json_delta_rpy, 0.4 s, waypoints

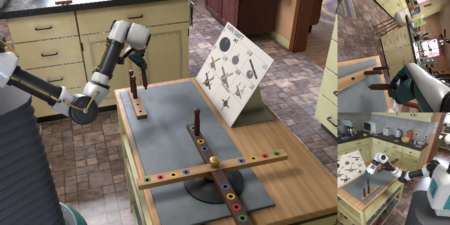R 567 -263 189, 49 -3 -87, 6 100 0, 3, tips 14 32 124, 16 57 125, 7 44 65, -9 40 58, -21 40 53. Base. Camera -310 -1278 841, 59 59 -55, 69 -72 -3

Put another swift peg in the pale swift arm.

{"arm": {"position": {"x": 21.5, "y": 2.0, "z": 11.1}, "rotation": {"roll": 0.0, "pitch": 0.1, "yaw": -3.3}, "grip": 0.00, "thumb": {"thumb_x": 2.7, "thumb_y": 15.4, "thumb_z": -4.9}, "index": {"index_x": 3.2, "index_y": -16.0, "index_z": -6.5}, "middle": {"middle_x": 0.0, "middle_y": 1.0, "middle_z": -1.8}, "ring": {"ring_x": -0.1, "ring_y": 0.3, "ring_z": -0.1}, "little": {"little_x": 0.5, "little_y": -0.5, "little_z": 0.2}}, "base": {"forward": 0.2, "left": 0.0, "turn_left": 0.0}}
